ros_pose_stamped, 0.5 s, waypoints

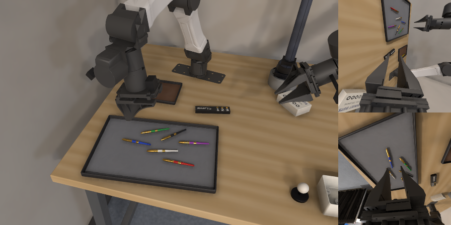R 467 -346 892, -2 16 -99, -98 -19 -1, 30. L 293 11 947, 33 -79 -51, -8 -57 82, 26. Camera 958 11 1398, -69 -33 -64, -43 90 0
right_pose: {position: {x: 0.4673, y: -0.3456, z: 0.8920}, orientation: {x: -0.769, y: 0.635, z: 0.057, w: 0.054}}
right_gripper: {position: 0.0304}
left_pose: {position: {x: 0.2934, y: 0.0108, z: 0.9467}, orientation: {x: 0.868, y: 0.042, z: 0.170, w: 0.464}}
left_gripper: {position: 0.0264}

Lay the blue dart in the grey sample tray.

right_pose: {position: {x: 0.4310, y: -0.3430, z: 0.9167}, orientation: {x: -0.768, y: 0.636, z: 0.059, w: 0.052}}
left_pose: {position: {x: 0.2934, y: 0.0108, z: 0.9467}, orientation: {x: 0.868, y: 0.043, z: 0.169, w: 0.464}}
